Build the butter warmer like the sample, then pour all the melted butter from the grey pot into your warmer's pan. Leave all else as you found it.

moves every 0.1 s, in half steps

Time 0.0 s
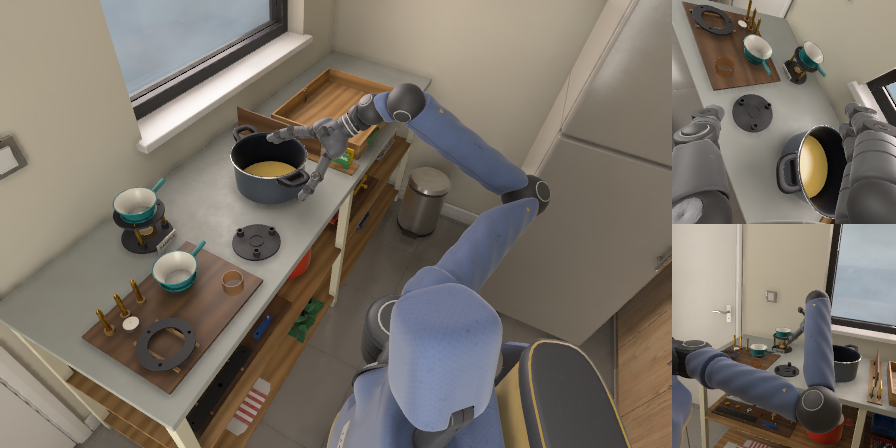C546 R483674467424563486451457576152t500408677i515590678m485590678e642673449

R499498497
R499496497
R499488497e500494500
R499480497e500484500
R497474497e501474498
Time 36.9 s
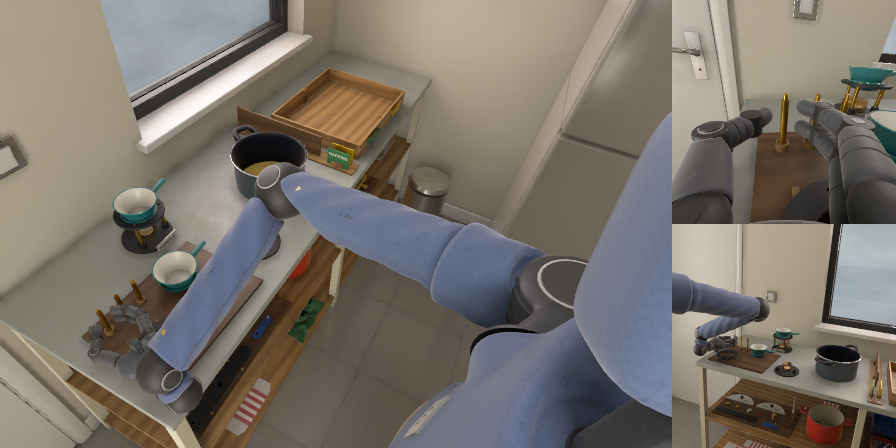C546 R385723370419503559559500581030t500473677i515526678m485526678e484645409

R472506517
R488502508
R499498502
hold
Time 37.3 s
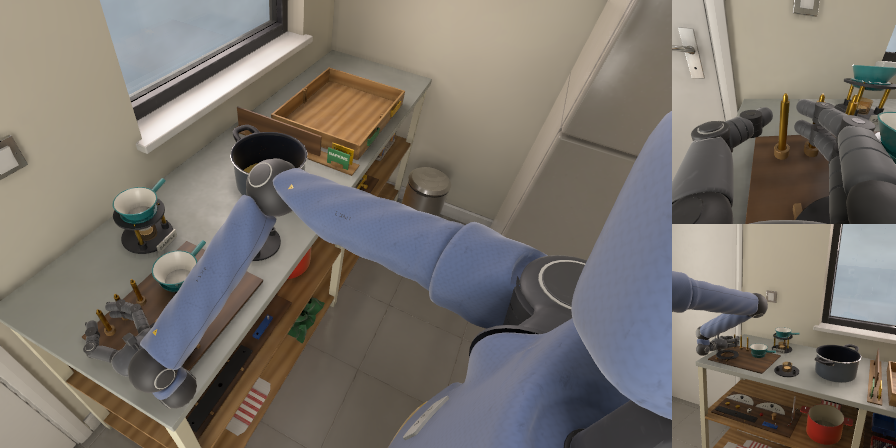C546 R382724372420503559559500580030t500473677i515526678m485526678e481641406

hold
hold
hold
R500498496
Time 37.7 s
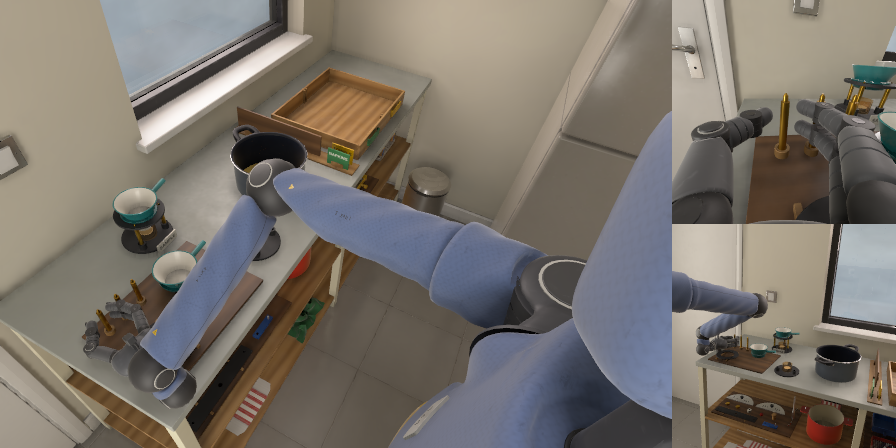C546 R382724372420504559559500580030t500473677i515526678m485526678e481642406

R500498494
hold
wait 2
Rt500505500i500495500m500495500
hold
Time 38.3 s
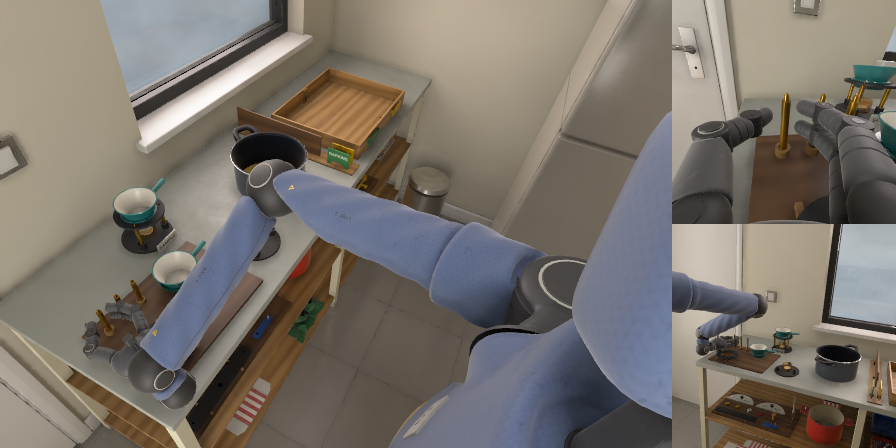C546 R382724371420504559559500580028t500474677i515525678m485525678e481642406

Rt500505500i500495500m500495500
Rt500505500i500495500m500495500
Rt500505500i500495500m500495500
Rt500505500i500495500m500495500
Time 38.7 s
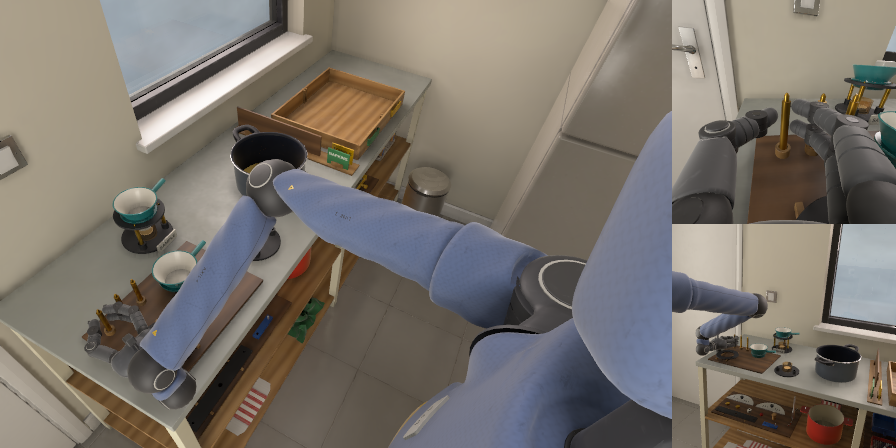C546 R382724371420504559559500580015t500481677i515518678m485518678e481642406

Rt500505500i500495500m500494500
Rt500505500i500495500m500494500
Rt500501500i500495500m500499500
Rt500510495i500493497m500492496
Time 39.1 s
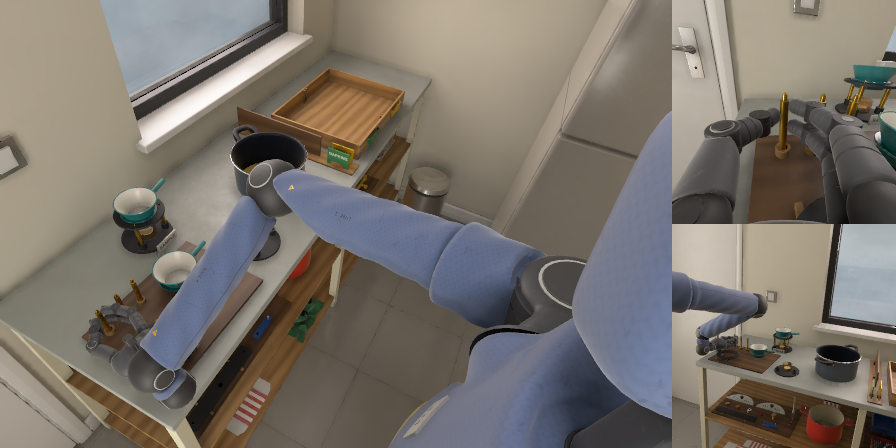C546 R382724371420504559559500580008t500484678i515514679m485515679e481642406

Rt500520490i500486493m500484493
Rt500528485i500480490m500479490
hold
Rm500479490
hold
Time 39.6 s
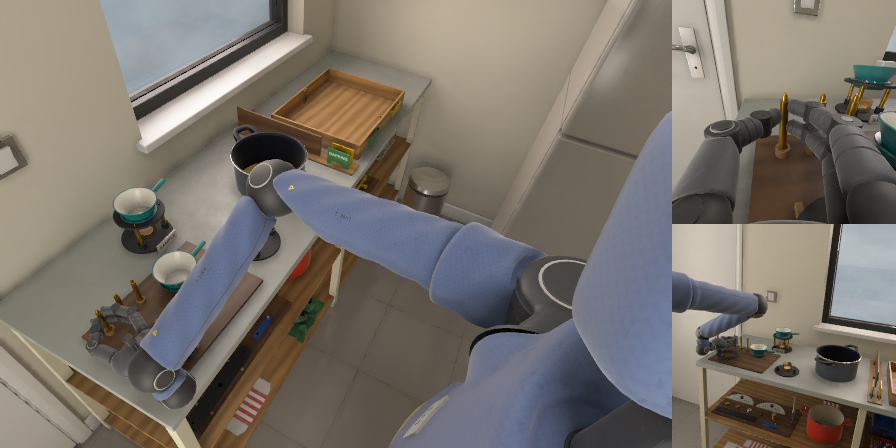C546 R382724371420504559559500580004t500486676i515513678m485514678e481642406

hold
hold
hold
R501498498
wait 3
R501476496
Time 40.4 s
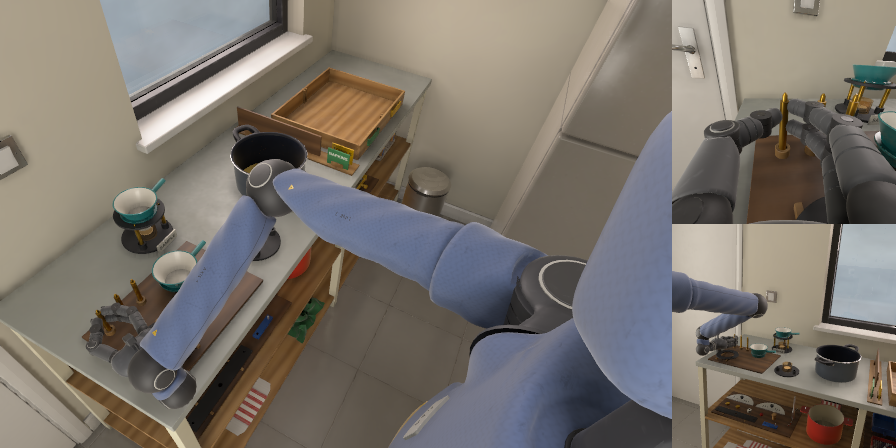C546 R382724372420504559559499580004t500486676i515513678m485513678e481642406

R500456496
R500440496500504500500
R500428496500508500500
R503414499502510501500
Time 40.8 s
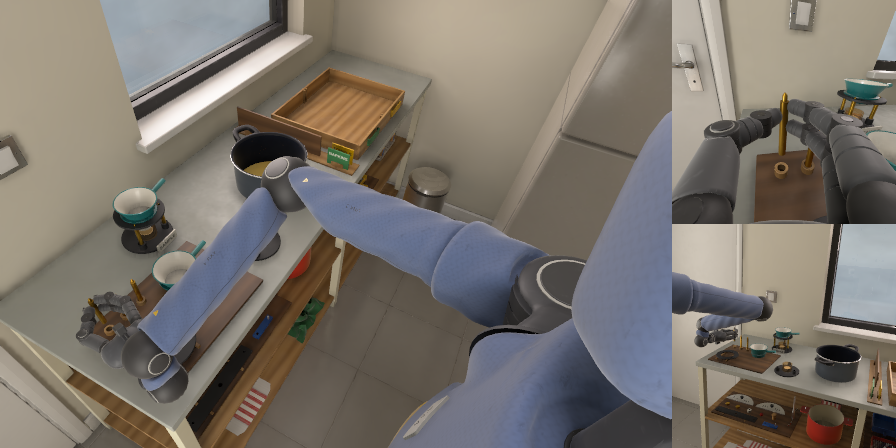C546 R382710372422504563563499578004t500486676i515513678m485513678e488644412

R507404503501512503500
R521412523501514503500
R539430543503514503500
R552460559503514503500
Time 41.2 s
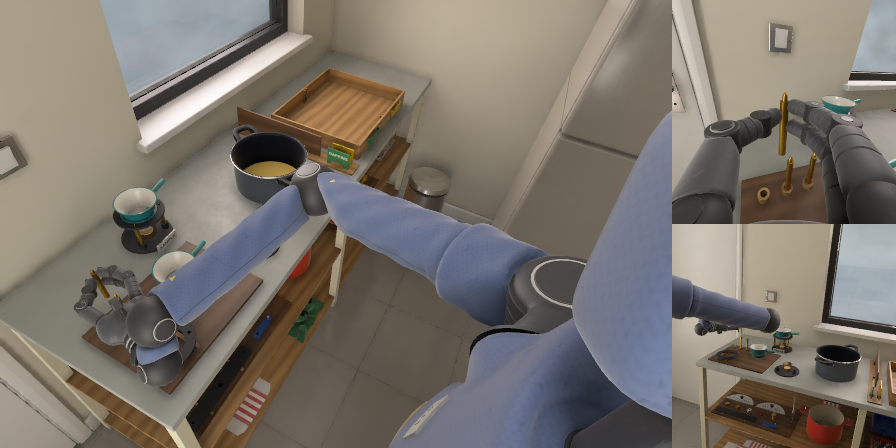C546 R388693379429504571571500571004t500486676i515513678m485513678e502654421

R558484570503514503500
R561494574501514503500
R563496574502512501500e566494541
R563498574502512501500e566490539
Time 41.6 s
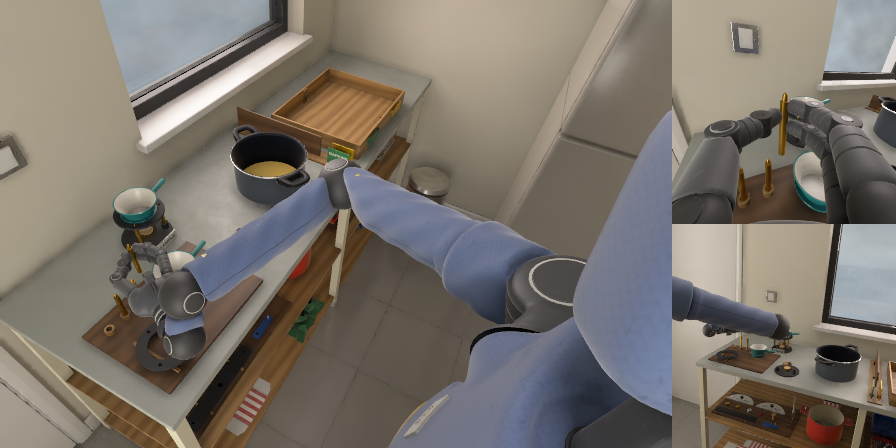C546 R401692397437503577577500564004t500486676i515513678m485513678e517657430

R561496574501514503500e566492535
R561498574501514503500
R563498574502514501500
R562498576502514501500
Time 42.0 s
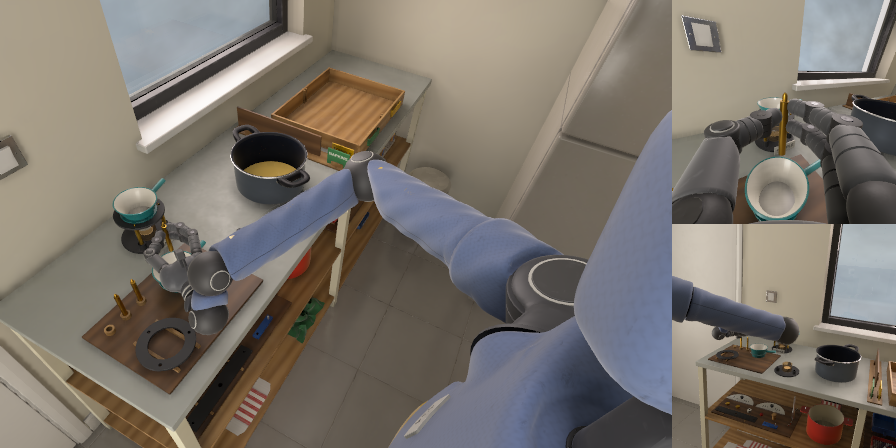C546 R415693415445502583583500555004t500486676i515513678m485513678e532656438

R561500575500514500500
R559506573500514500500
R560514571502514501500
R560520571502514501500
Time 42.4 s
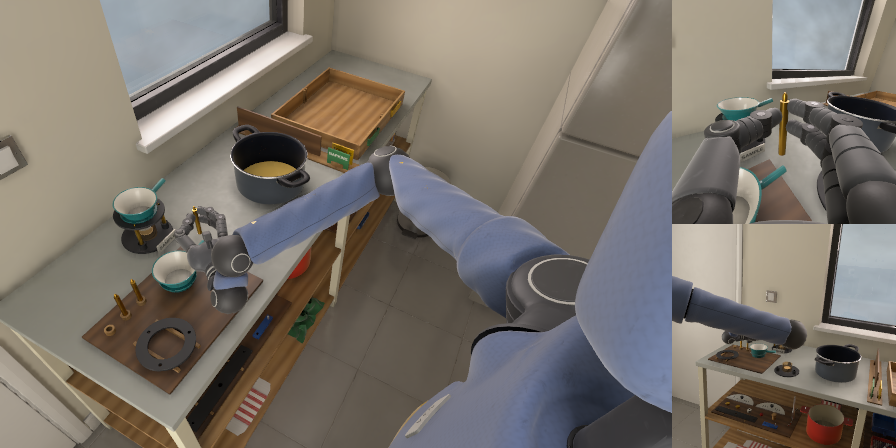C546 R426695430452502588588500548004t500486676i515513678m485513678e546654443

R558528570500514500500
R555536569499514502500e541490512
R553542566499514502500e532488511
R554544564500514500500
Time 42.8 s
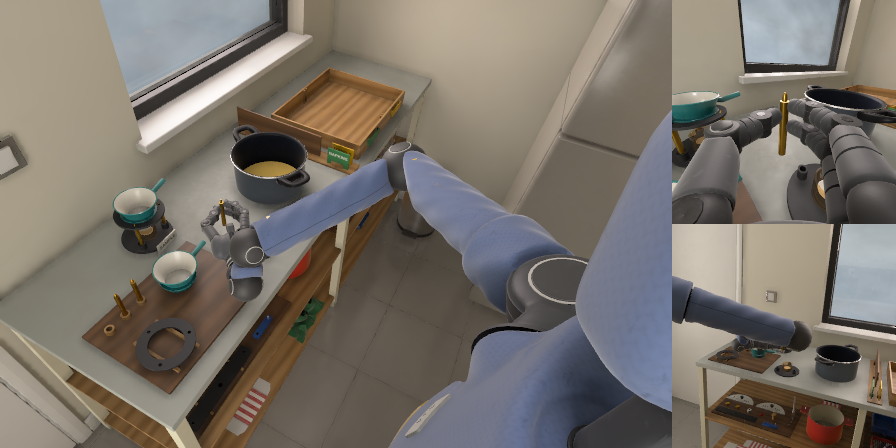C546 R439703447462502592592502538004t500486676i515513678m485513678e556653446

R551546561501512498500
R537544543500510500500
R521536523
R508520507500502500500
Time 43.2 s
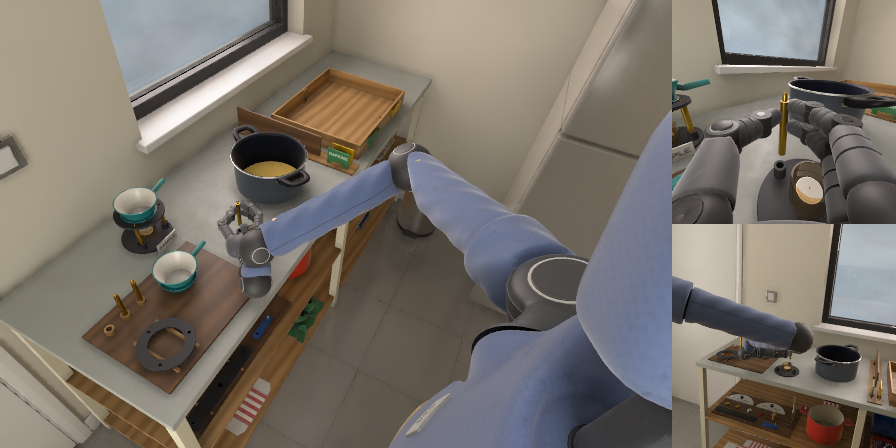C546 R447714458468501595595501532004t500486676i515513678m485513678e559653446

hold
hold
hold
R499510491498500499500
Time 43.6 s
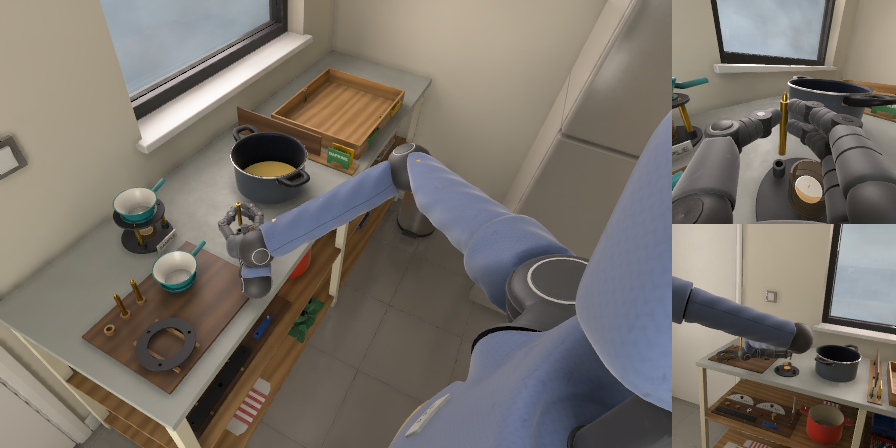C546 R447714458468502595595501532004t500486676i515513678m485513678e559654446

R498522488496500500500
R497520490
R500508496498500499500
R501502498
